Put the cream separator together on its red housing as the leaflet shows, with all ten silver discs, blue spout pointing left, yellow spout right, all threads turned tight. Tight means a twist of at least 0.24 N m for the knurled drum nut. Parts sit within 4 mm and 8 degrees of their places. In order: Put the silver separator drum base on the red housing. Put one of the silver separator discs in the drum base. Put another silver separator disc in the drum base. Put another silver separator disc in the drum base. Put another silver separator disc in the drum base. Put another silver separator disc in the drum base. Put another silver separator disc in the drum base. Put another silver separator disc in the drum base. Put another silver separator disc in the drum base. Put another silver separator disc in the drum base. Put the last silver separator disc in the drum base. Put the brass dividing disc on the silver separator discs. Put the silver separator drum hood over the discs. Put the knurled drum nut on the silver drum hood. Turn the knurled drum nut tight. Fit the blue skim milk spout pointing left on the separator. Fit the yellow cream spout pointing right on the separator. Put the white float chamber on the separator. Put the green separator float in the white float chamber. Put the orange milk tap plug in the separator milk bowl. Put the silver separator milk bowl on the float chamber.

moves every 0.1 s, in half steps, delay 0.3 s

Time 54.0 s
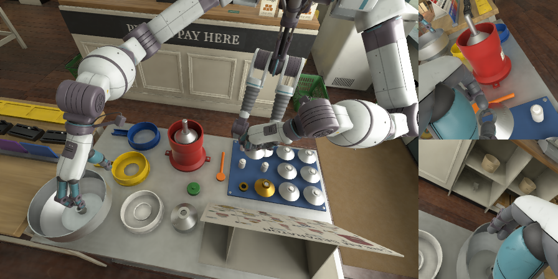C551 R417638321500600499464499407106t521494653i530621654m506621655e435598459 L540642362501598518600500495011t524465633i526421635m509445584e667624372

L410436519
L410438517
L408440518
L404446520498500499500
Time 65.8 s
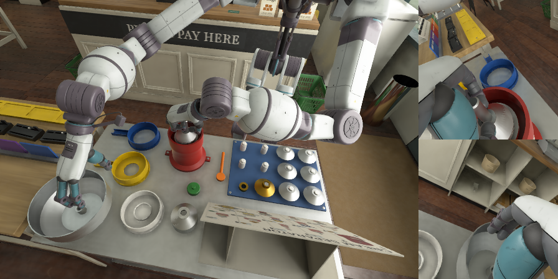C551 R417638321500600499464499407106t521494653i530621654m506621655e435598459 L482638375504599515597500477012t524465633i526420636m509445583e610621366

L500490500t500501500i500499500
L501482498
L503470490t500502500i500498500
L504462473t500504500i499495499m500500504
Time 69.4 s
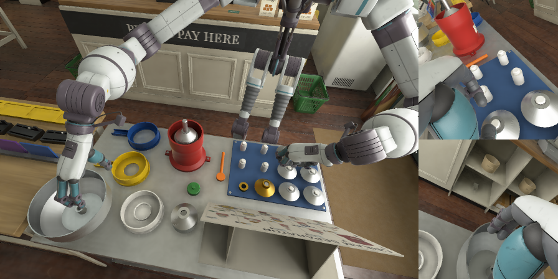C551 R417638321500600499464499407106t521494653i530621654m506621655e435598459 L582663354503599516597501477018t524468633i525415635m509446593e703615389

hold
L500502500
hold
hold
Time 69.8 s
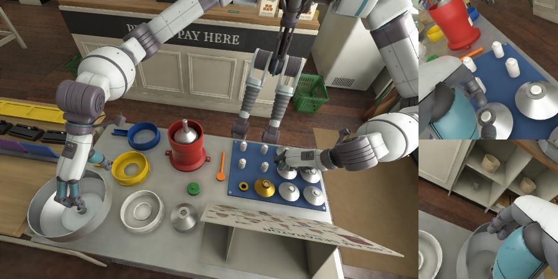C551 R417638321500600499464499407106t521494653i530621654m506621655e435598459 L582669354503599516597501477018t524468633i525415635m509446593e702617390

Lt500497500i500503500
Lt500495500i500505500
Li501505500
Li501505500
Lt500502499i500501499
Lt500500499i500502499m500500498
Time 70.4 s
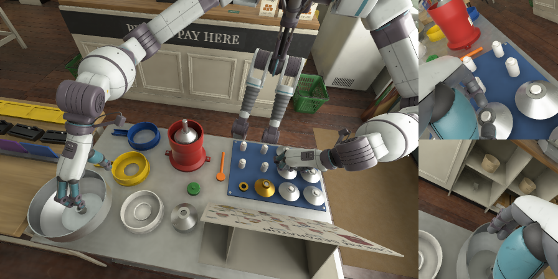C551 R417638321500600499464499407106t521494653i530621654m506621655e435598459 L582669354503599516597500477013t524465633i526418635m509446593e702617390

Lm500501496
Lt501497499i501504499
Lt501496499i501505498m500500496
Lt501495499i501506498m500500496
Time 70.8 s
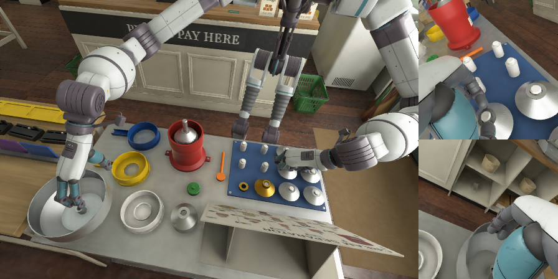C551 R417638321500600499464499407106t521494653i530621654m506621655e435598459 L582669354503599516597500477012t524465633i526420635m509446591e702617390

Lm500500496
L500500500t500495498m500500496
L500496500m500500496
L500482500m500500496
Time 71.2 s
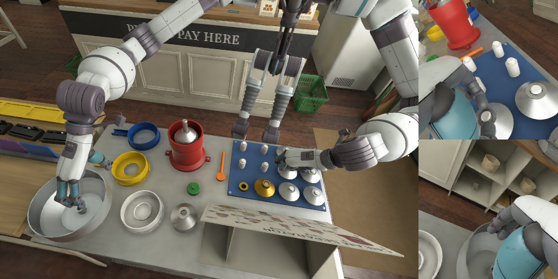C551 R417638321500600499464499407106t521494653i530621654m506621655e435598459 L582668354503599516597500477012t524465633i526420635m509446586e702617390

L500462500t500496499i501505498m500500497
L492446501t500497499i501504498m500499498
L474438506t500498499i500503499m500499500
L451436510m500499502
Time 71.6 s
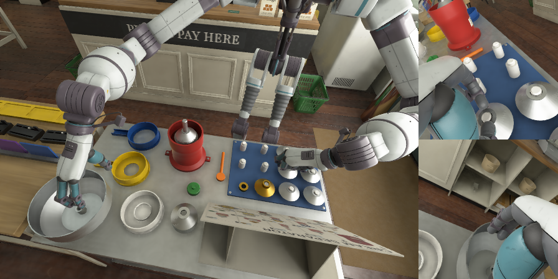C551 R417638321500600499464499407106t521494653i530621654m506621655e435598459 L582664354503599516597500477012t524465633i526420635m509446581e703616389

L426438514m500500503
L412442516
L407444517
L407446517
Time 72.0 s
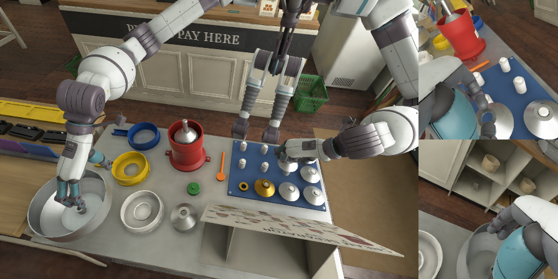C551 R417638321500600499464499407106t521494653i530621654m506621655e435598459 L575653355503599516597500477012t524465633i526420635m509445581e696617383

L406448519
L406448519
L406448519
L407448517500500500500
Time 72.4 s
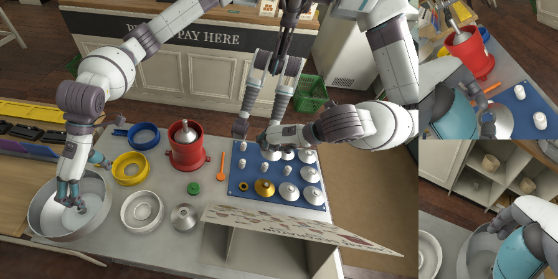C551 R417638321500600499464499407106t521494653i530621654m506621655e435598459 L555641359504599516597500477012t524465633i526420635m509445583e677621373

L407448520
L407446517
L406448519
L406450519500500500500
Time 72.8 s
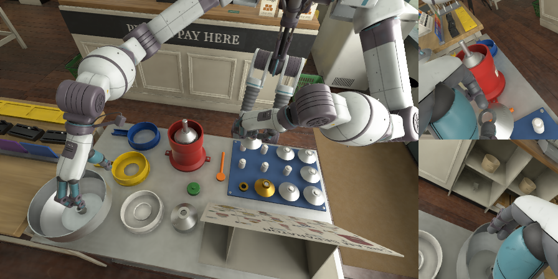C551 R417638321500600499464499407106t521494653i530621654m506621655e435598459 L532628364504599517597500477012t524465633i526420635m509445583e655621365

L403456519m500500501
L400462520
L397474520
L397486520t500497499i501504498m500500499
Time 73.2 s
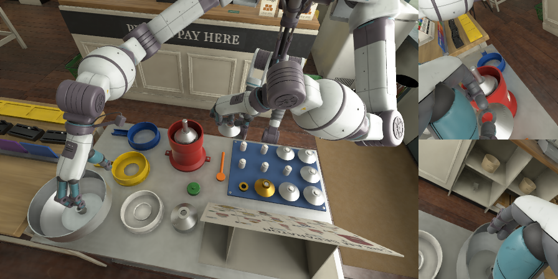C551 R417638321500600499464499407106t521494653i530621654m506621655e435598459 L512618368505598517597499477012t524465633i526420635m509445583e633617359

L397500520m500500498
L412516516t500496498i501505498m500499497
L442532513t500495498m500499497
L471540506499498502500i501506498
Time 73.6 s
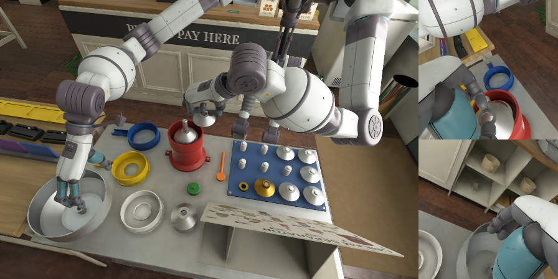C551 R417638321500600499464499407106t521494653i530621654m506621655e435598459 L493614372505598517597499477012t524465633i526420635m509445583e611613359

L492540501m500500498
L501530498
Lt500496498i501504498
Lt499498499i500503499m500500501
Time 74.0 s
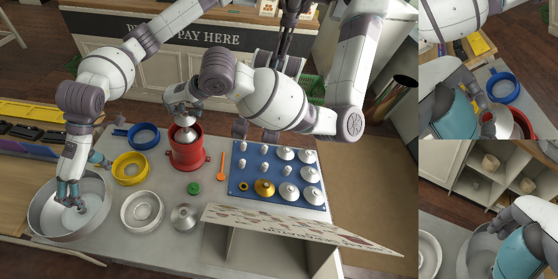C551 R417638321500600499464499407106t521494653i530621654m506621655e435598459 L481620375506598517597498477012t524465633i526420635m509444580e605615362

Lm500500503
Lt500498499
L500506500m500501503
L500512500497500500500
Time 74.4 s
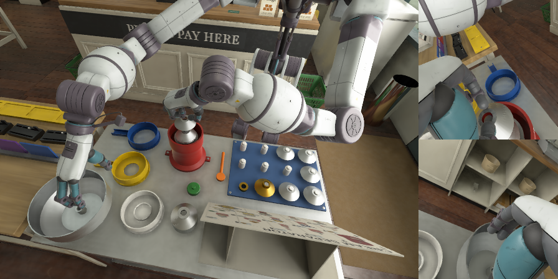C551 R417638321500600499464499407106t521494653i530621654m506621655e435598459 L482623375505598517597499477012t524465633i526420636m509444579e606616362

L502520501496500502500
L502524501
L500534500
L500546500
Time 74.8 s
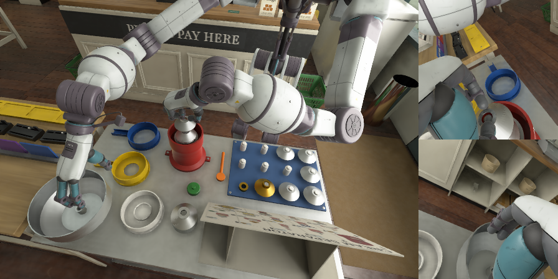C551 R417638321500600499464499407106t521494653i530621654m506621655e435598459 L481625375504599516597499477012t524465633i526420636m509445583e607617363

L500550500
L500540500
L500522500
L500508500
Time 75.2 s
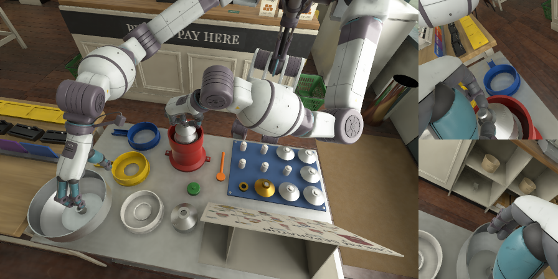C551 R417638321500600499464499407106t521494653i530621654m506621655e435598459 L482633375504599515597500477012t524465633i526420636m509446583e609621365

hold
L500500500
hold
Lt500499499i500502499
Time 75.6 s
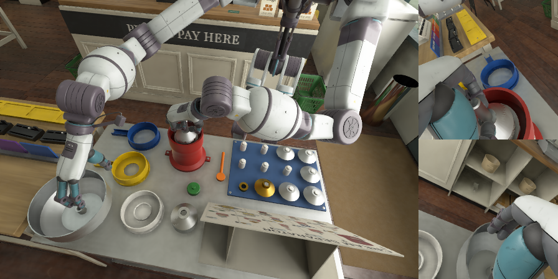C551 R417638321500600499464499407106t521494653i530621654m506621655e435598459 L482637375504599515597500477012t524465633i526420636m509446583e610622366

L500498500t500501500i500501500
L500494500i500499500
L500488500t500501500
L502476504t500501500i500498500
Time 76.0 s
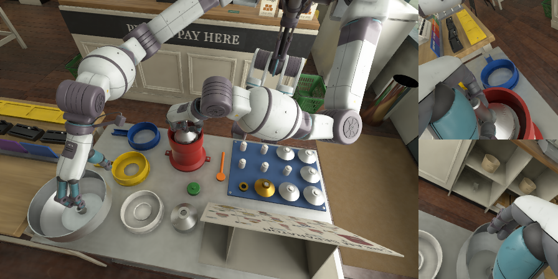C551 R417638321500600499464499407106t521494653i530621654m506621655e435598459 L482637375504599515597500477012t524465633i526420636m509446583e610622366

L508460513t500503500i499495500m500500504
L518454533t500502500m500500506
L534456559m500500506
L549464576m500500505
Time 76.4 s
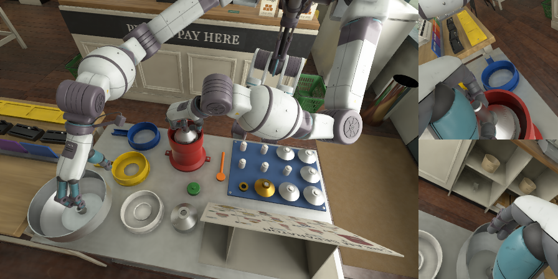C551 R417638321500600499464499407106t521494653i530621654m506621655e435598459 L482634375504599515597500477014t524467633i526419636m509446583e610620365

L558470581i500500499
L571478573m500500502
L583484559
L593490542m500500501
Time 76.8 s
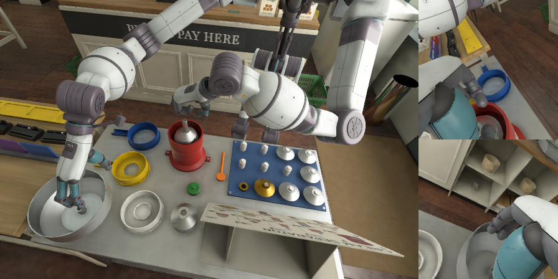C551 R417638321500600499464499407106t521494653i530621654m506621655e435598459 L492624390503599514597500478018t524468633i525415636m509446591e615622366

L600494525504502498500
L607498512
L609500506
L606502502
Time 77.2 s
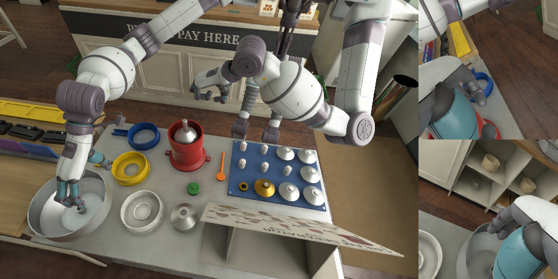C551 R417638321500600499464499407106t521494653i530621654m506621655e435598459 L511621400503599515597501477018t524468633i525415635m509446593e630626367

L606502502
L608502501
L608502501
L608504501
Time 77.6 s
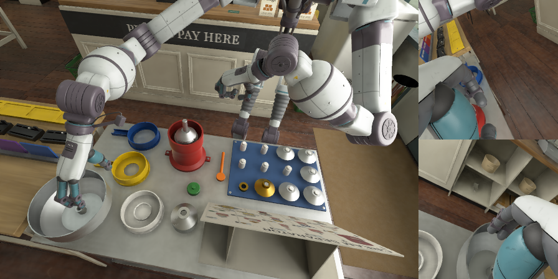C551 R417638321500600499464499407106t521494653i530621654m506621655e435598459 L531621400503599515597501477018t524468633i525415635m509446593e653625369

L607508498503500500500
L603520487
L596536475
L582554465
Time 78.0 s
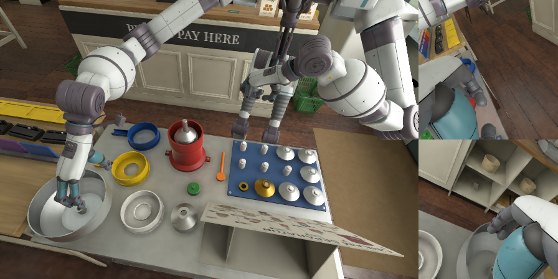C551 R417638321500600499464499407106t521494653i530621654m506621655e435598459 L554621400503599515597501477018t524468633i525415635m509446593e680620375

L565568453
L551576446
L542580441501500498500e545484537
L538582443
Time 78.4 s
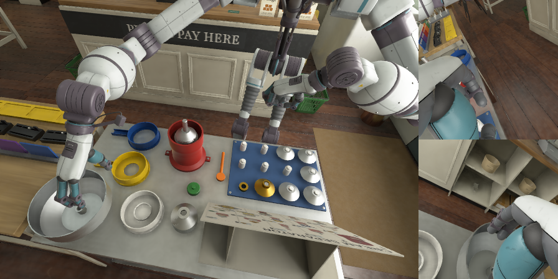C551 R417638321500600499464499407106t521494653i530621654m506621655e435598459 L573630394503599516597501477018t524468633i525415635m509446593e705610386

L536584447
L531582456
L524576466
L514566480
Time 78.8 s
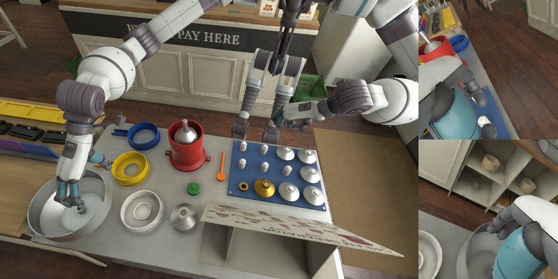C551 R417638321500600499464499407106t521494653i530621654m506621655e435598459 L582648382503598517597501477018t524468633i525415635m509446593e713607392

L504556491
L501542498
L500528500
L499514502
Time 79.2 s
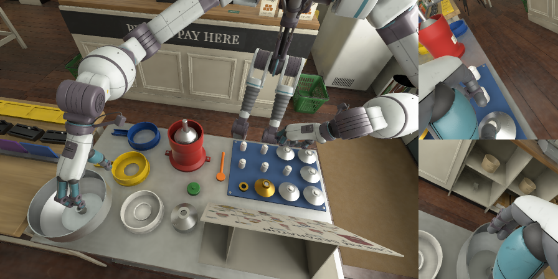C551 R417638321500600499464499407106t521494653i530621654m506621655e435598459 L586663376503598517597501477018t524468633i525415635m509446593e714609396

L499506502
hold
L500500500
hold
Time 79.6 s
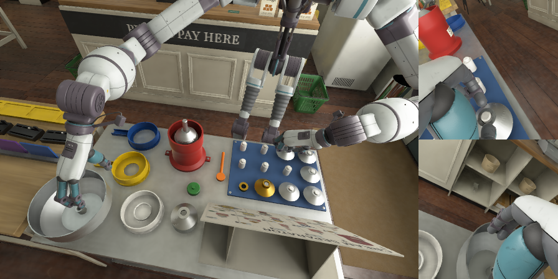C551 R417638321500600499464499407106t521494653i530621654m506621655e435598459 L586669376503599517597501477018t524468633i525415635m509446593e714611397

Lt500497500i500503500
Lt500495500i500505500
hold
Li500505500
Lt500501499i500501499
Lt501499499i501503499m500500497
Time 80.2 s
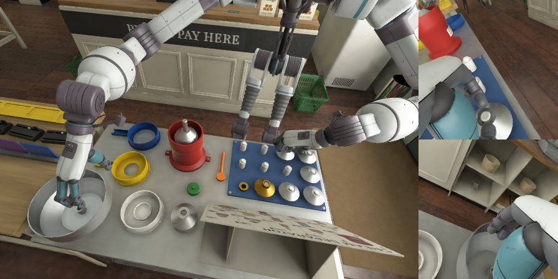C551 R417638321500600499464499407106t521494653i530621654m506621655e435598459 L586669376503599517597501477013t524466633i526418635m509446593e714611397

Lm500501496
Lt500497499m500500496
Lt500496499i500504499m500500496
Li500505498m500500496
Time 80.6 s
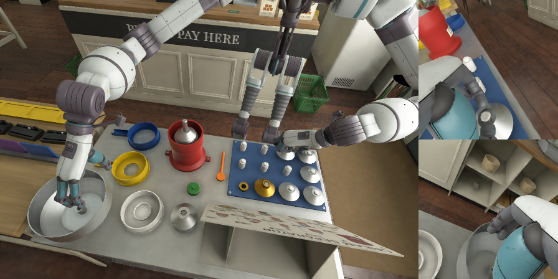C551 R417638321500600499464499407106t521494653i530621654m506621655e435598459 L586669376503599517597501477012t524465633i526420635m509446589e714611397

Lt500495499m500500496
L500500500i501506498m500500496
L500496500m500500496
L500482500
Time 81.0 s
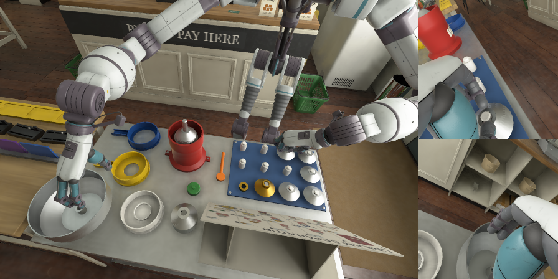C551 R417638321500600499464499407106t521494653i530621654m506621655e435598459 L586669376503599517597501477012t524465633i526420635m509446584e714611397

L500462500m500499497
L490446500t501496498i501504498
L472436497t500497499i500502499m500499500
L448434497m500500502
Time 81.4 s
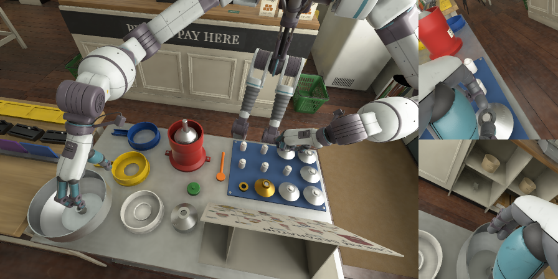C551 R417638321500600499464499407106t521494653i530621654m506621655e435598459 L586665376503599517597501477012t524465633i526420635m509446581e714609396

L424438497m500500503
L409444497
L404446498
L404446498
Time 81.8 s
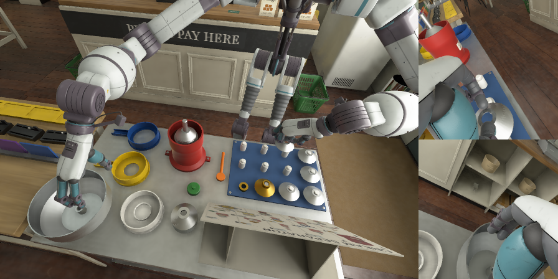C551 R417638321500600499464499407106t521494653i530621654m506621655e435598459 L573650376503599517597501477012t524465633i526420635m509445582e705613389

L404446498
L404446498
L404448498500500500500
L404448498
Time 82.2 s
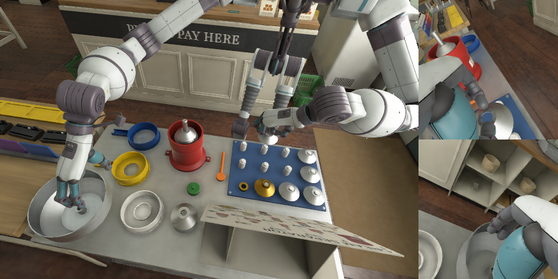C551 R417638321500600499464499407106t521494653i530621654m506621655e435598459 L555639375504598517597500477012t524465633i526420635m509445583e683620377

L404448498
L404448498
L404448498i500503499m500500501
L402450499
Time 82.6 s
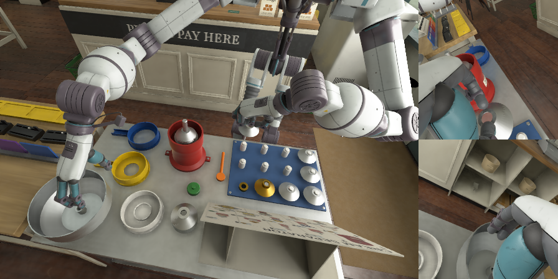C551 R417638321500600499464499407106t521494653i530621654m506621655e435598459 L534628375504598517597500477012t524465633i526420635m509445583e659621367

L401456498
L397462496
L395472496t501496498i501504498m500500498
L394486498i501505498m500500497
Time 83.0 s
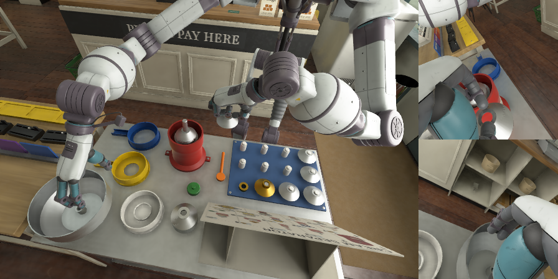C551 R417638321500600499464499407106t521494653i530621654m506621655e435598459 L510617375504598518597500477012t524465633i526420635m509445583e635618360

L394500498t500495498m500500497
L411516498i501506498m500499498
L440532499m500499498
L470542498499498502500
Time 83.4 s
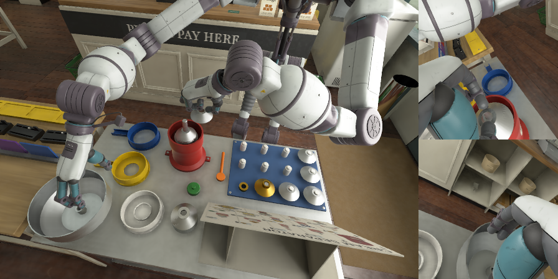C551 R417638321500600499464499407106t521494653i530621654m506621655e435598459 L490614375505598518597499477012t525465633i526420635m509445581e612613358

L490540497
L500530500499500502500
L503516500t500496499i500504498
Lt500498499i500503498m500501501
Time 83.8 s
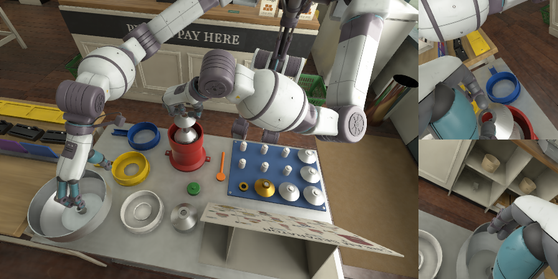C551 R417638321500600499464499407106t521494653i530621654m506621655e435598459 L481621375505598518597499477013t524465633i526420636m509444579e606614361

Lm500501503
Lm500501504
L500504500498500499500
L499512502496500499500
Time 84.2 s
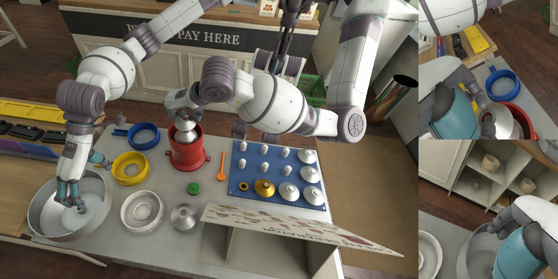C551 R417638321500600499464499407106t521494653i530621654m506621655e435598459 L482623375504598517597500477012t524465633i526420635m509445580e607615361

L499518502494500498500
L502522501
L500530500
L500546500
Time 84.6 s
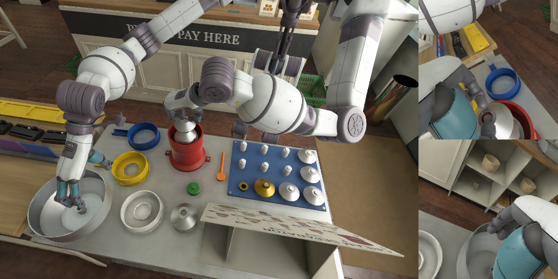C551 R417638321500600499464499407106t521494653i530621654m506621655e435598459 L482626375505599515597498477012t524465633i526420635m509445583e607615362

L500548500
L500538500
L500520500
hold
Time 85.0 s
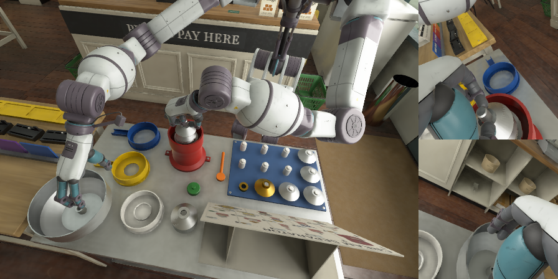C551 R417638321500600499464499407106t521494653i530621654m506621655e435598459 L482635375506599514597498477012t524465633i526420635m509445583e609619364

hold
L500500500
hold
Lt500499500i500501500
L500498500t500499500i500501500
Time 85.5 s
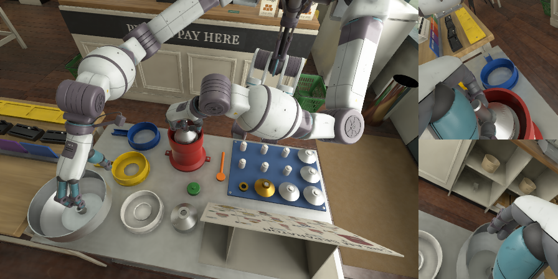C551 R417638321500600499464499407106t521494653i530621654m506621655e435598459 L482637375505599514597498477012t524465633i526420635m509445583e610620365

L500492500t500501500i500499500
L500486500
L502476494t500502500i500498500
L503464482t500503500i499496500m500501504
L507462456502498501500t500502500m500500507
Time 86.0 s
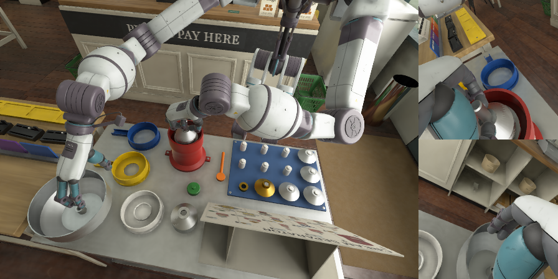C551 R417638321500600499464499407106t521494653i530621654m506621655e435598459 L482635375505599514597498477013t524466633i526420635m509445583e609619364

L512474425502496501500m500500507
L522490403500496500500i500499500m500500505
L533496396500496500500m500500503
L548498402502496501500
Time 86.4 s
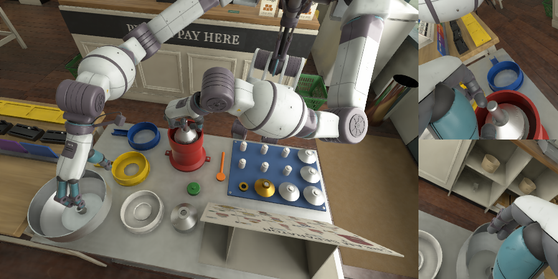C551 R417638321500600499464499407106t521494653i530621654m506621655e435598459 L483628363505599515598499479017t524468633i525416635m509446590e610615361

L565500416502496501500m500500501
L582500430500494500500
L592500443
L599500450500496500500
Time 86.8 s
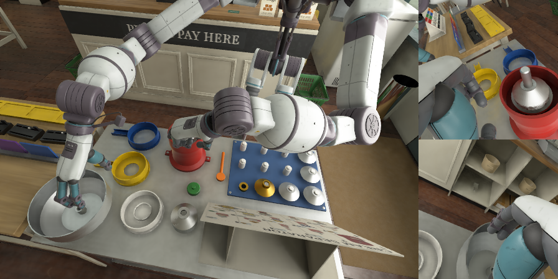C551 R417638321500600499464499407106t521494653i530621654m506621655e435598459 L495628343504599516598499482017t524468633i525415635m509446592e618611356

L601502454500496500500
L602500457
L602500457501496498500
L600500456
